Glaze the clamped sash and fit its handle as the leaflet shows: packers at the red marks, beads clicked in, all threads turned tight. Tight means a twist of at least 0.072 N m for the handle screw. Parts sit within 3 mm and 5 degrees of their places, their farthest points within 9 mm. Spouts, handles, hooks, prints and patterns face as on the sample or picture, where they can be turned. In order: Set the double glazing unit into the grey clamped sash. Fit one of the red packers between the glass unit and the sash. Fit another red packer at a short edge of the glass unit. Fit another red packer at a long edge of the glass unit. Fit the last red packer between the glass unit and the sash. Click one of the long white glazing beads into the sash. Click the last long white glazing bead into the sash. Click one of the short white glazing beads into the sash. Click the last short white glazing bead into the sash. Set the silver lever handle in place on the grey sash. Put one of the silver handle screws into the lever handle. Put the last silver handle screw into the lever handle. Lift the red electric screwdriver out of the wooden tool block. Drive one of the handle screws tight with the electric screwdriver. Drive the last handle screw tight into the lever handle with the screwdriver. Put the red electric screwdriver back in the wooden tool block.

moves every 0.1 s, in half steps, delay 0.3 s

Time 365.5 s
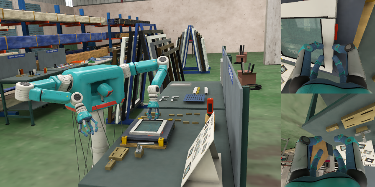C513 R425632607540581458591458506044t500471623i528500623m500529623r471500623e334571618 L517657725493596473450520584034t500523622i525500623m500476623r474500623e543563793

hold
hold
L500496500500500500500
hold
hold
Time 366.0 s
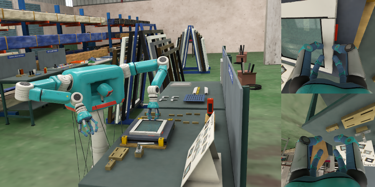C513 R425632607540581458591458506044t500471623i528500623m500529623r471500623e334571618 L516658725494596474450520584034t500523621i525500623m500476624r474500622e543563792

hold
L498498501t500483491i472500483m500530482r529500484
L498500501498500501500t500491496i482500491m500519490r518500492
Lt500503500i498500498m500502497r502500498
L498500501497500499500t500509502i507500500m500493500r494500501
Lt500509502i508500500m500492500r493500501
L500498500498500501500t500508502i508500501m500491501r492500502
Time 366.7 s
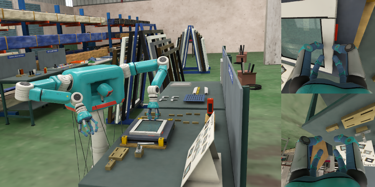C513 R425632607540581458591458506044t500471623i528500623m500529623r471500623e334571618 L516658725494596474450520584034t500523621i525500623m500476624r474500622e543563792

Lt500503500i504500500m500496500r496500500
Li501500500r499500500
L499496503t500499500r501500500
L499494503
L498488501
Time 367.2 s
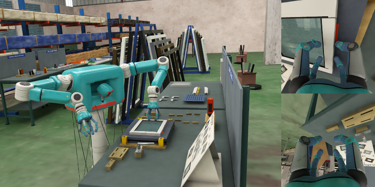C513 R425632607540581458591458506044t500471623i528500623m500529623r471500623e334571618 L517658724494596473450521584051t500533623i532500623m500468623r468500623e543564792

L498482501
L497478499502500499500
L497482490510500497500
L495488483516500497500
L492494475522500497500
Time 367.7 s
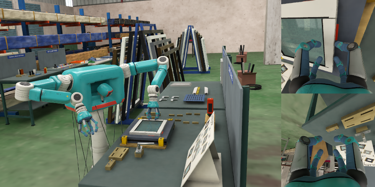C513 R425632607540581458591458506044t500471623i528500623m500529623r471500623e334571618 L516656725494596473449521584051t500532623i532500623m500468623r468500623e543562793

L491500478520498496500
L495506489512500498500
L497512499
L501514502500500500500
L499514503
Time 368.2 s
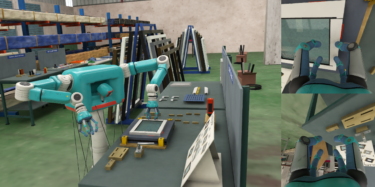C513 R425632607540581458591458506044t500471623i528500623m500529623r471500623e334571618 L515654720496599486450510586051t500532623i532500623m500468623r468500623e542560782

L499518503
L501522502
L501526502
L501526502t500499500i497500499m500503499r502500500
Lt500495499i492500498m500509498r508500499
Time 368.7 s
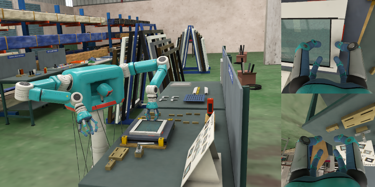C513 R425632607541581458591458507044t500471623i528500623m500529623r471500623e334571618 L515656720496599488450508586050t500532623i532500623m500468623r468500623e542562780

Lt500490498i485500496m500515496r515500497
Lt500485496i480500493m500520492r522500493
Lt500487497i486500495m500514494r518500494
Lt500491499i493500497m500507497r509500497
L506512492t500500502i506500503m500494503r495500503
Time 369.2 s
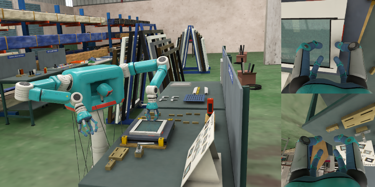C513 R424632607541581458591458507044t500471623i528500623m500529623r471500623e334571618 L515657720496599490450507586042t500531621i526500621m500475621r471500621e542562779

L506504492t500510504i518500505m500481506r482500506
L505492494497500497500t500514505i523500506m500477506r477500506
L503478497499498498500t500515504m500481504r481500504
L503460503499490498500t500513503r486500502
L506446506497480499500t500505501r494500501e497464524
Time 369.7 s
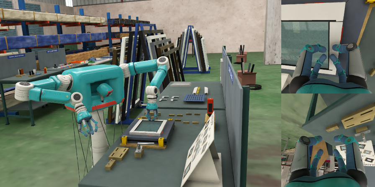C513 R425632607541581458591458507044t500471623i528500623m500529623r471500623e334571618 L514657721495599490450507586029t500524619i519500619m500482619r482500619e543562779

L513440508495464497500t500499500r498500500e494462529
L519446507493448498500e494468533
L528456508489434499500
L530464509487424500500
L532476509485422500500
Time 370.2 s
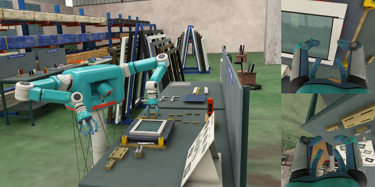C513 R425632607540581458591458507044t500471623i528500623m500529623r471500623e334571618 L517647721499599488437509577062t500539624i536500623m500464623r463500623e542556783

L532488509484422501500
L532494509480422504500
L530496509478422505500e499506530
L530498509477424507500
L532496509475424508500
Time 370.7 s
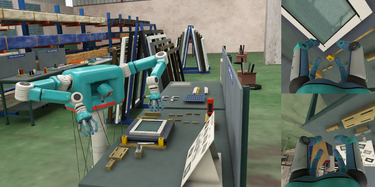C513 R425632607540581458591458507044t500471623i528500623m500529623r471500623e334571618 L525639723511597480403515520060t500537623i536500623m500463623r463500623e541553793

L532496509473426508500
L532494509470426511500
L532490509468428512500
L532486509466428513500e494506529
L532484509467428514500
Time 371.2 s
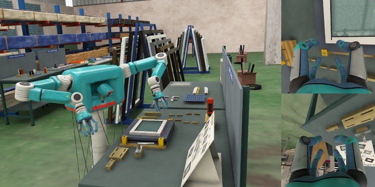C513 R425632607540581458591458506044t500471623i528500623m500529623r471500623e334571618 L534639725523593471414506450060t500537623i536500623m500463623r463500623e540557802

L531484507465432515500
L528486508467442514500
L521488508473452513500
L513490507481466508500
L506494505489482504500
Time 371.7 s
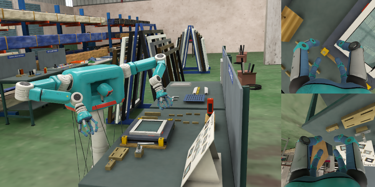C513 R425632607540581458591458506044t500471623i528500623m500529623r471500623e334571618 L543636727535586463463477410060t500537623i536500623m500463623r463500623e539559810

L503496501494492502500
hold
hold
hold
B500500508
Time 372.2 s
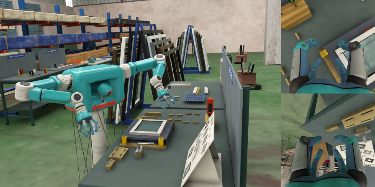C513 R425632607540581458591458506044t500471623i528500623m500529623r471500623e334571618 L547634728540583460490461409060t500537623i536500623m500463623r463500623e538560814

B500500523
R501498502 L499498504 B500500542
B500501555
R502498501 L500498502 B500503561
B500504559
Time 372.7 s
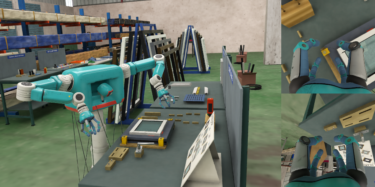C513 R430632607542581460590458510044t500471623i528500623m500529623r471500623e337571616 L547634733541583462494461408060t500537623i536500623m500463623r463500623e536560817

B500505547
B500507529
hold
R498498498 L500498496
hold
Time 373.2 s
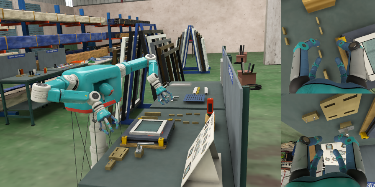C513 R455632613549581468587458527044t500471623i528500623m500529623r471500623e363571603 L546634758548583470511461409060t500537623i536500623m500463623r463500623e519560839

hold
hold
hold
B500500500 E495500
E474500
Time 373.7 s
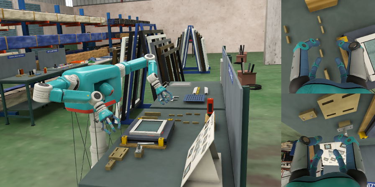C513 R457632613549581469586458528044t500471623i528500623m500529623r471500623e366571602 L546634759548583471512461409060t500537623i536500623m500463623r463500623e517560840

E444500
E418500
E411500
E426500
hold
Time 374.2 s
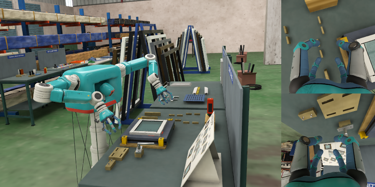C513 R458633612549581469587458528044t500471623i528500623m500529623r471500623e367571602 L547634759548583471512461409060t500537623i536500623m500463623r463500623e518560840

hold
hold
hold
hold
hold
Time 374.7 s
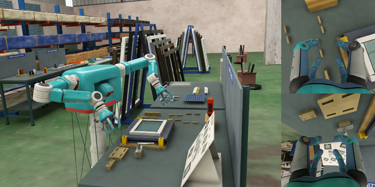C513 R457632613549581469586458528044t500471623i528500623m500529623r471500623e366571602 L546634759548583471512461409060t500537623i536500623m500463623r463500623e517560840

hold
R511500503501496502500
R526506506501492506500
R550512512505486513500
R571516518507480517500
R590520523509474520500
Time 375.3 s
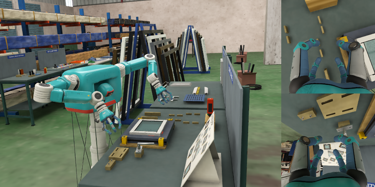C513 R458633613549582470586459529044t500471623i528500623m500529623r471500623e367571602 L546634759548583471512461409060t500537623i536500623m500463623r463500623e517560840

R598526524510472522500
R587532521510474518500
R567536514507480512500
R542536506504488507500
R526532502
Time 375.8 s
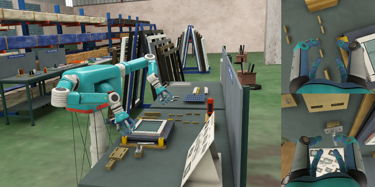C513 R480639618539591485585471545044t500471623i528500623m500529623r471500623e389578602 L546634759548583471512461409060t500537623i536500623m500463623r463500623e517560840

R512522500
R504512500
hold
R500500500
hold
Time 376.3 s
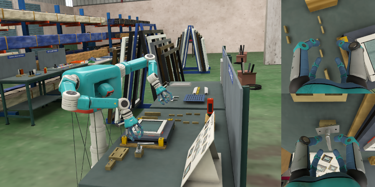C513 R489648619535593491582474551044t500471623i528500623m500529623r471500623e402584605 L546634759548583471512461409060t500537623i536500623m500463623r463500623e517560840

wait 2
R500504500500492500500
R504514498500486500500
R507524496500480500500
R511528496500480500500
R510528497500486500500
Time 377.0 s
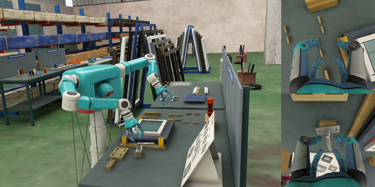C513 R489649619536593491581474552044t500471623i528500623m500529623r471500623e402585605 L546634759548583471512461409060t500537623i536500623m500463623r463500623e517560840

R509524500500494500500
R504518500500498500500
R504510500
hold
hold
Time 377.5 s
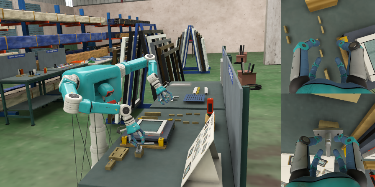C513 R492656618537593496574474562044t500471623i528500623m500529623r471500623e404589606 L546634759548583471512461409060t500537623i536500623m500463623r463500623e517560840

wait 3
R498496501
hold
hold
Rt500504500i496500500m500496500r504500500
Ri495500500m500495500r505500500
Rt500504500i495500500m500495500r505500500
Rt500504500i495500500m500495500r505500500
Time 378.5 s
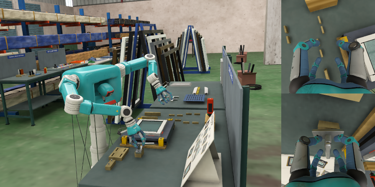C513 R493658618537593496573474563044t500471623i528500623m500529623r471500623e405590607 L546634759548583471512461409060t500537623i536500623m500463623r463500623e517560840

Rt500504500i495500500m500495500r505500500
Rt500504500i495500500m500495500r505500500
Rt500504500i495500500m500495500r505500500
Rt500504500i495500500m500495500r505500500
Rt500501500i499500500m500495500r503500500
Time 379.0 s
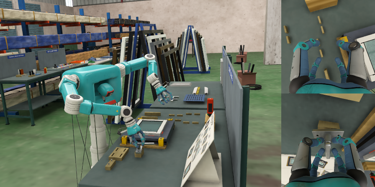C513 R493658618537593496573474563030t500478623i521500623m500522623r478500623e405590607 L546634759548583471512461409060t500537623i536500623m500463623r463500623e517560840

Rt500504498i493500497m500494497r507500497
Rt500512494i481500490m500482490r519500490
Rt500520489i471500482m500473482r529500482
Rt500521487i469500479m500471480r530500479
Rt500520488i470500480m500472481r529500480
hold
Rr528500481
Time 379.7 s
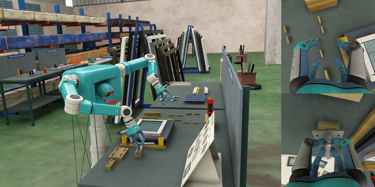C513 R493658618537593496573474563021t500482622i517500623m500516622r483500623e405590607 L546634759548583471512461409060t500537623i536500623m500463623r463500623e517560840

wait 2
R497492499
R497484499
R500472500e500478496
R500458500e497476495
R497442504499500498500e493468492
R495430512496500497500e493464492
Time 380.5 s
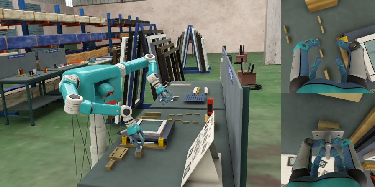C513 R493657618536593496573474563020t500482622i517500623m500516622r483500622e404590607 L546634759548583471512461409060t500537623i536500623m500463623r463500623e517560840

R491426534493502492500
R489430559488506486500
R485448586488508482500
R482466608490508478500
R479480621497506479500
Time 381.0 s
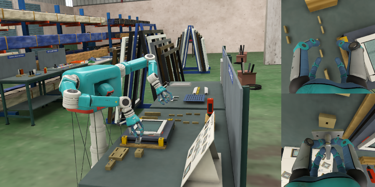C513 R492642621539592494573473563020t500482622i517500623m500516622r483500622e403581605 L546634759548583471512461409060t500537623i536500623m500463623r463500623e517560840

R477486624505504484500
R477492624512502489500
R479496623517502493500
R479498623517502502500
R480502625516502512500
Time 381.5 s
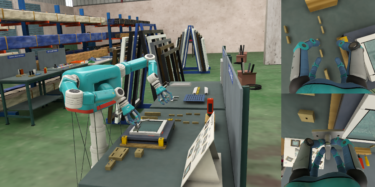C513 R488634646553584486572465561020t500482622i517500623m500516622r483500622e407583607 L546634759548583471512461409060t500537623i536500623m500463623r463500623e517560840

R480506625510504522500
R481510620504506528500i470499479m501473482r528499481
R482516605497506524500
R484522584494506519500e567510580
R489524554494504510500
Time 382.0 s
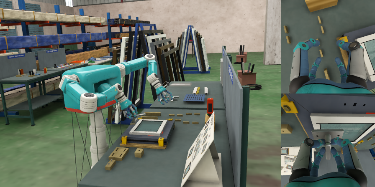C513 R482635682548588497575461553020t500482622i517500623m500516622r483500622e426592619 L546634759548583471512461409060t500537623i536500623m500463623r463500623e517560840

R493524529496502502500
R495518512
R499510503
R498504501
R498500501i470499479m501473483r528499482
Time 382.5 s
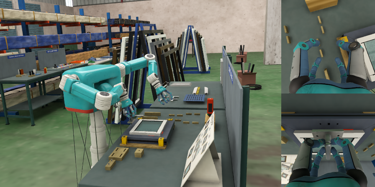C513 R479642701535593491582474550020t500482622i517500623m500516622r483500622e441595636 L546634759548583471512461409060t500537623i536500623m500463623r463500623e517560840

Ri470499479m501473483r528499482
Ri470499479m501473483r528499482
Ri470499479m501473483r528499482
Ri470499479m501473482r528499482
R498498501i470499479m501473482r528499482
R498500501i470499479m501473482r528499482
R496504502i470499479m501473483r528499482
R496506502503500501500i470499479m501473483r528499482
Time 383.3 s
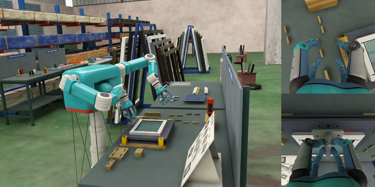C513 R479644702535593492582473550020t500482622i517500623m500516622r483500622e441597637 L546634759548583471512461409060t500537623i536500623m500463623r463500623e517560840

R496508502504500503500i470499479m501473483r528498482
R497508499503500501500i470499478m501473482r528498481
R498508501i470498478m502473482r528498481
R498508501i470498479m502473483r528498482
R498508501t500519489i470498479m502473482r528498482
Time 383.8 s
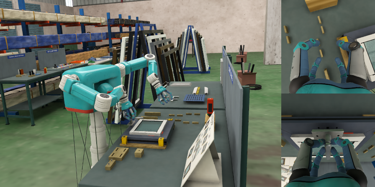C513 R478646702535594493582473550020t500482622i517500623m500516622r483500622e440598636 L546634759548583471512461409060t500537623i536500623m500463623r463500623e517560840

R498508501i470498479m502473482r528498482
R498508501i470498479m502473483r528498482
R498508501i470498479m502473483r528498482
R498508501i470498479m502473483r528498482
R498508501i470498478m502473482r528498482
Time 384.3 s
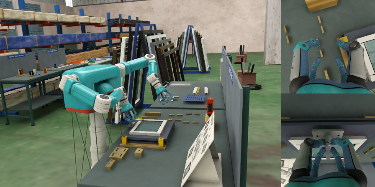C513 R478648702535594494582473550020t500482622i517500623m500516622r483500622e439600636 L546634759548583471512461409060t500537623i536500623m500463623r463500623e517560840

R498508501i470498478m502473482r528498482
R498508501i470498479m502473483r528498482
R498506501i470498479m502473483r528498482
Ri470498479m502473483r528498482
Ri470498479m502473483r528498482
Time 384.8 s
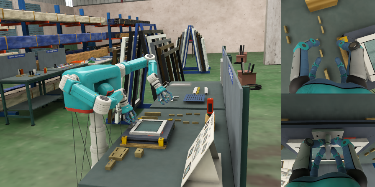C513 R478652702535594494582473550020t500482622i517500623m500516622r483500622e439601636 L546634759548583471512461409060t500537623i536500623m500463623r463500623e517560840

R498504501i470498479m502473483r528498482
Ri470498479m502473483r528498482
R498496501i470498479m502473483r528498482
Ri470498479m502473483r528498482
Ri470498479m502473483r528498482
Ri470498479m502473483r528498482
Ri470498479m502473483r528498482
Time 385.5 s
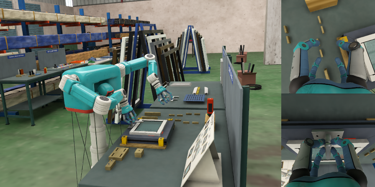C513 R478652702535594494582473550020t500482622i517500622m500516622r483500622e439602636 L546634759548583471512461409060t500537623i536500623m500463623r463500623e517560840

R500500500t500513494i479498488m502481490r519498490
R498502501t500503499i494500498m500495498r505500498
R498504501t500499500i501500500m500501500r499500500
Rt500498500i502500500m500502500r498500500
Rt500497500i503500500m500503500r497500500
Rt500494500i507500500m500506500r494500500
Rt500489500i512500500m500512500r489500500
Ri510500500
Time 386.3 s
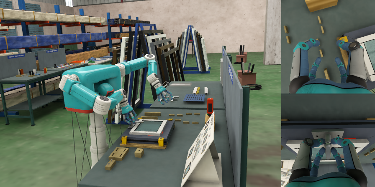C513 R478652702535593494582473550024t500480622i519500623m500518623r481500623e439602637 L546634759548583471512461409060t500537623i536500623m500463623r463500623e517560840

Rt500495500i506500500m500507500r494500500
hold
Rt500501500
R497496499t500501500
R497494499t500501500
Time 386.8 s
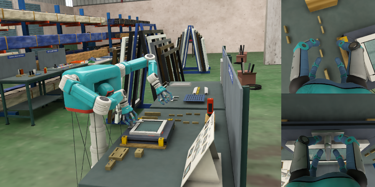C513 R478653702535594494582473550046t500469622i529500623m500529623r471500623e439602637 L546634759548583471512461409060t500537623i536500623m500463623r463500623e517560840

R498490501t500500501
R498486501
R498478501
R500468500
R498456501
R498448496501500502500
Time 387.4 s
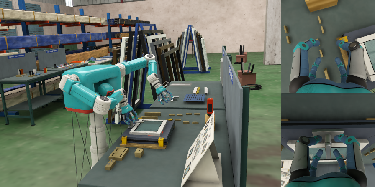C513 R478651702535594494582473550046t500470623i530500623m500530623r470500623e439601636 L546634759548583471512461409060t500537623i536500623m500463623r463500623e517560840

R495452482504500503500
R493464463505500502500
R490478437506498494500
R490488412505498488500
R491494393503500480500
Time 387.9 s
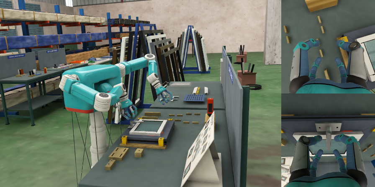C513 R478641700534594495583473550046t500470623i530500623m500530623r470500623e439596634 L546634759548583471512461409060t500537623i536500623m500463623r463500623e517560840

R493496383496500477500
R490496378489502483500
R487494377486504492500
R480496376483504498500e410460456
R474496373479504500500e412454464
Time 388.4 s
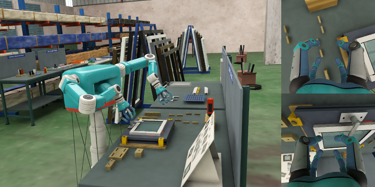C513 R476638676546589497578462549046t500470623i530500623m500530623r470500623e418593614 L546634759548583471512461409060t500537623i536500623m500463623r463500623e517560840

R468496374479506500500
R462498377479506500500
R453502382481506503500
R448508385486504512500
R450518388496504523500
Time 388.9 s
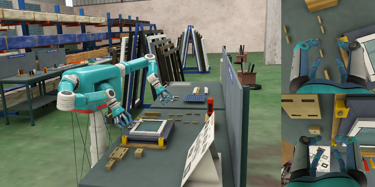C513 R471637642548585481579467552046t500470623i530500623m500530623r470500623e393583603 L546634759548583471512461409060t500537623i536500623m500463623r463500623e517560840

R454532391509502534500
R463546395524502544500
R475554404532500546500
R484560425534498541500
R488556445529498532500
